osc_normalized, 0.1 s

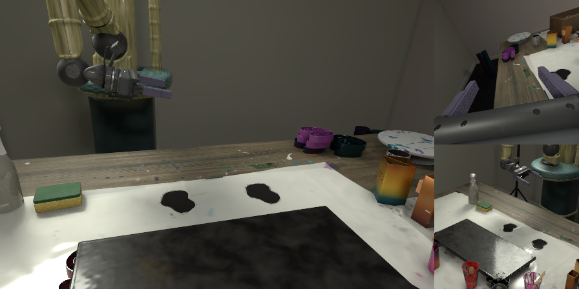R 393 203 236, -20 96 -20, 98 19 -6, 110. Camera 1209 247 402, -92 13 -38, 12 99 4

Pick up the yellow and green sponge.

[0.044, -0.061, -0.029, -0.051, 0.018, -0.093, -1.00]
